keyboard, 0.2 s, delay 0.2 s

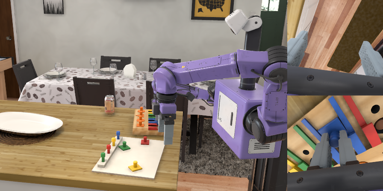R 103 694 1821, 0 100 0, -42 0 -91, 18. L 82 453 1030, 0 100 0, 13 0 -99, 94. Base. Camera 757, 1 29 96, 100 -2 0

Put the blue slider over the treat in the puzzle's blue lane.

R> a6 r1 x18
